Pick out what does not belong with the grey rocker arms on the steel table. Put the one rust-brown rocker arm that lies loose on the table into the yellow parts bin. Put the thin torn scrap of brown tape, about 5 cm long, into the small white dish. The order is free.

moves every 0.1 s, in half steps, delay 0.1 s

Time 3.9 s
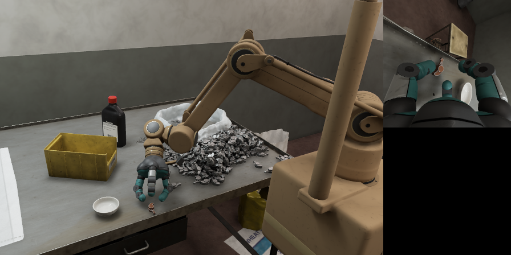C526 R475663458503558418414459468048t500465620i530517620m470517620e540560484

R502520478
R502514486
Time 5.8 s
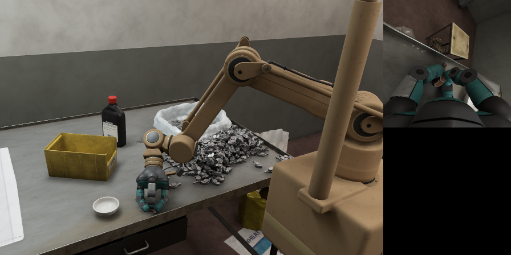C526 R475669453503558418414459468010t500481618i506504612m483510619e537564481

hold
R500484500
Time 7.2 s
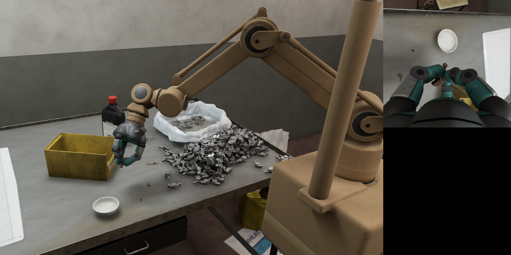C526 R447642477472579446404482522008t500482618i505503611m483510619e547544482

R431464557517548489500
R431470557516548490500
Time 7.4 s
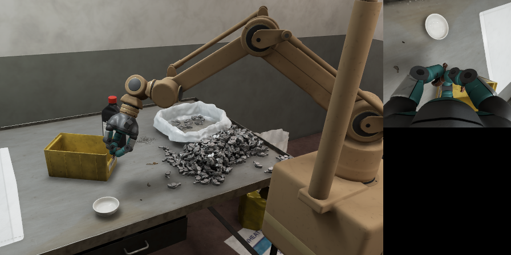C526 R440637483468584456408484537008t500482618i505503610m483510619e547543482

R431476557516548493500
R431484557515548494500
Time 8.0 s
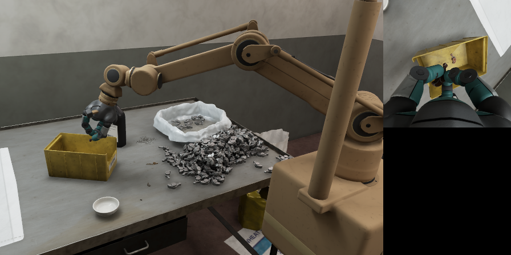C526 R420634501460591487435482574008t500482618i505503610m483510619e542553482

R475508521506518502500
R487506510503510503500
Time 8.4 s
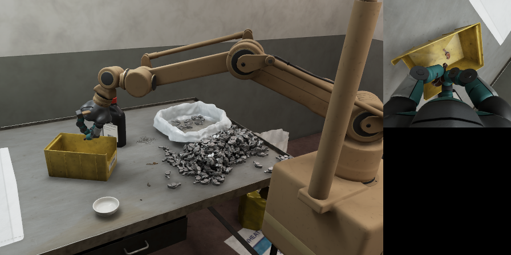C526 R415635505458591495444479580008t500482618i505503610m483510619e539559482

hold
R502500501m512494491
R497508503500502500500m512495491
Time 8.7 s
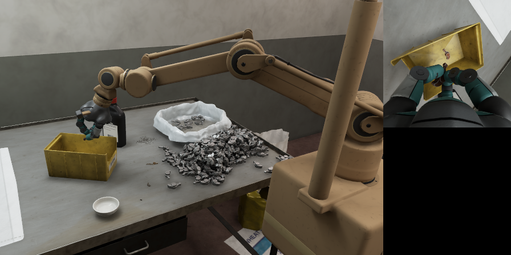C526 R415635505458591495444479580008t500482618i505503610m483510619e539559481

R495520506500504500500m512495491
R495538503500504500500m512495491
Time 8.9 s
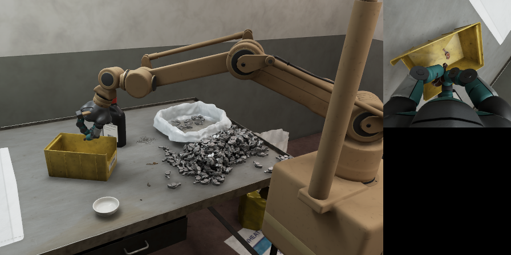C526 R415636505458591495445479581008t500482618i505503610m483510619e539560482

R499554502m512495491
R500568500m512495492
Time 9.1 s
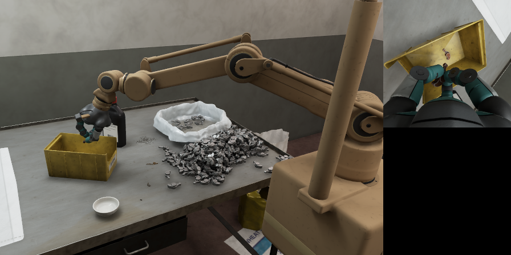C526 R414640506458591496446479581008t500482618i505503610m483510619e538563482

R500574500t499507495i502501502m510496493
R500572500t499508494i501501501m512495492
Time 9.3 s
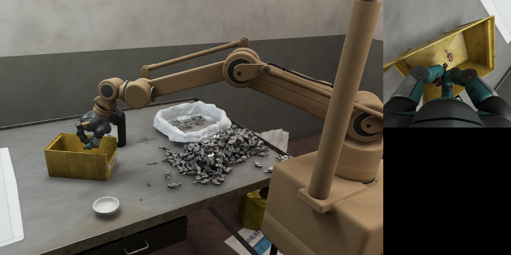C526 R414647506458590496446479582008t500482618i505503610m483510619e537567482

R501566498t499509494m513495491
R503554500i499500500m513495492
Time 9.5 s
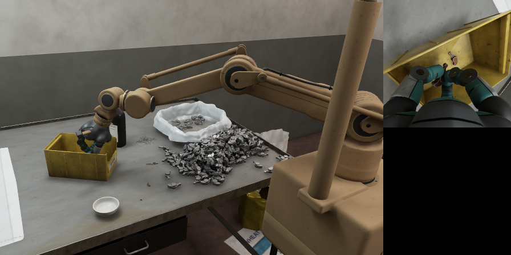C526 R414655506458590496446479582009t500482617i506503611m483510619e536572482

R503540500t499508495m513495492
R502526501t499508495m513495491
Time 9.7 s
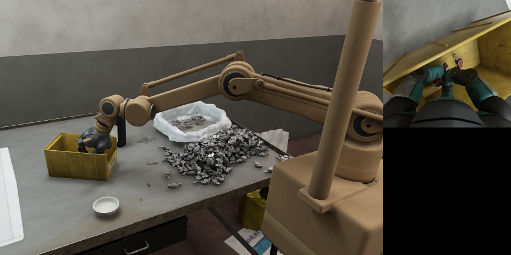C526 R414661506458590496446479582009t500482617i506503611m483510619e535576483

R500516500t499505497i503502502m509497494
Rt499502499i507504505m506499497
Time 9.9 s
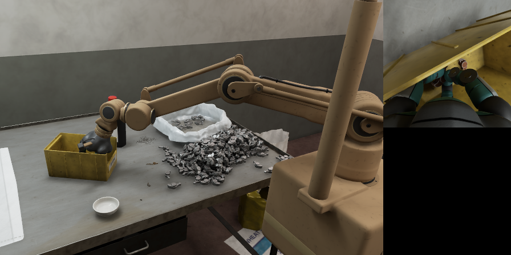C526 R414665506458590496446479582008t500482617i505503611m483510619e534579483

Rt499502499m506499497
Rt499503499m506499497
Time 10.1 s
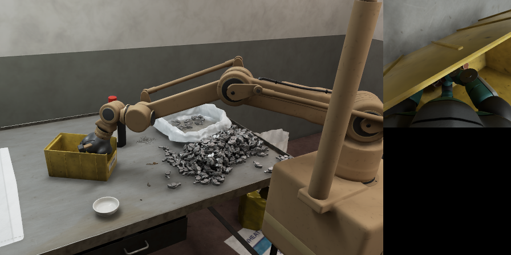C526 R414666506458591496446479582010t500482618i507504612m482510619e534580483

Rt499503498i502501501m506499497
Rt499504498m506499497
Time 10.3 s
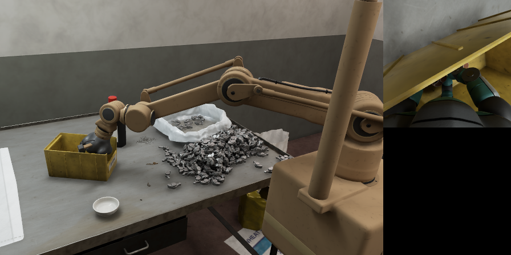C526 R414665506458591496446479582014t500481618i511506615m482510619e534580483

Rt499504498m506499497
Rt499503498m507499497
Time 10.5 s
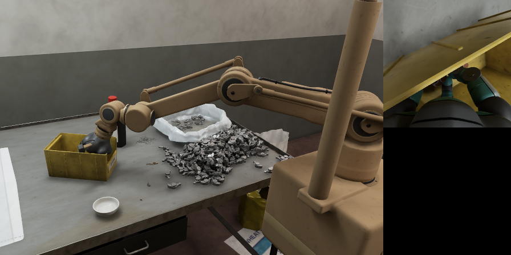C526 R414665506458591496446479582014t500481618i511507615m482510619e534580483

R503498500t499503498m507499497
Rt499503498m507499497
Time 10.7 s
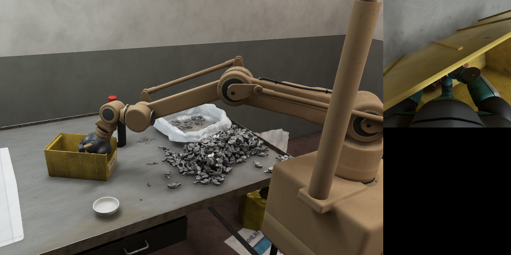C526 R414665506458591496446479582014t500481618i511507615m482510619e534580483

Rt499503498m507499496
Rt499504498m507499496
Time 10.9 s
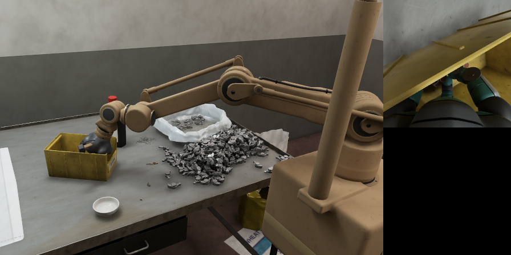C526 R414665506458591496446479582014t500481618i511507615m482510620e534579483

Rt499504498m507499496
Rt500502499m503500498
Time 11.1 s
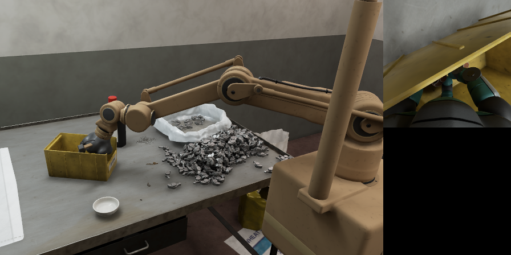C526 R414665506458591496446479582014t500481618i511507615m483510619e534579483

R500496500t500500499m500500501
Rt500499500m499500500
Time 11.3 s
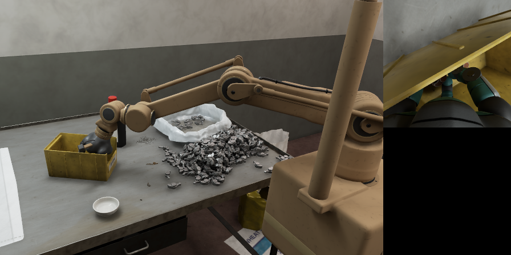C526 R414665506458591496446479582014t500481618i511507615m482510619e534579483

Rt500499500i501501500
Rt500499500i502501500m500500499
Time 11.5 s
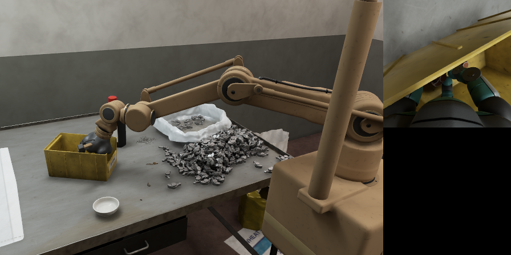C526 R414665506458591496446479582016t500480618i511507615m481511620e534579483

Rt500495501i507504502m496502500
Rt500491501i511506503m493504500
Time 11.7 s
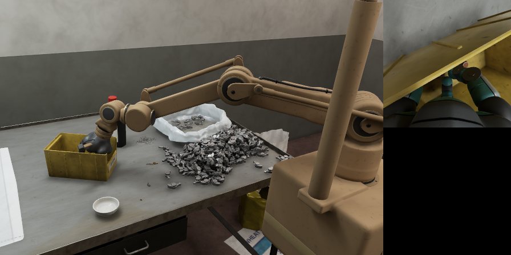C526 R414665506458591496446479582016t500480618i512507615m482511620e534579483

Ri511506504
Ri509505503
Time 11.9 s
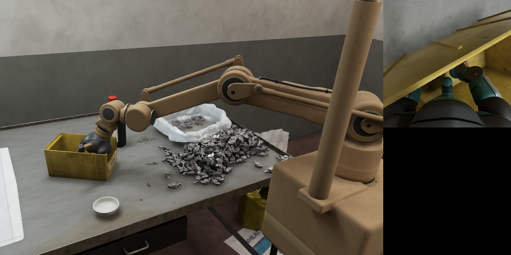C526 R414665506458591496446479582023t500476619i516509616m479512619e534579483

hold
hold
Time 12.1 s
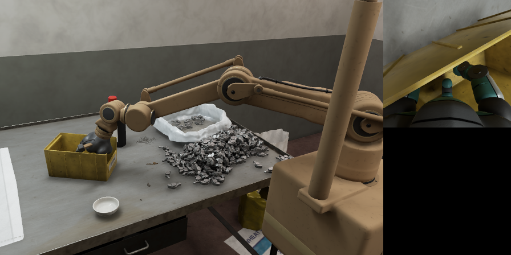C526 R414665506458591496446479582033t500472619i522512618m476514619e534579483

R500496500
R500486500
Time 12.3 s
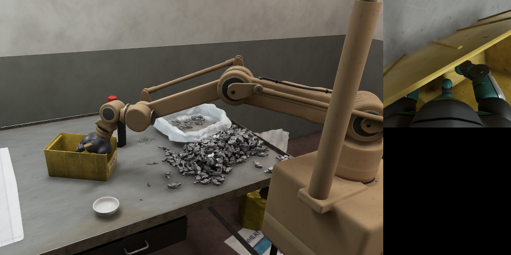C526 R414665506458591496446479582036t500471619i524514619m475514619e534579483

R501474498i501501500
R503458500
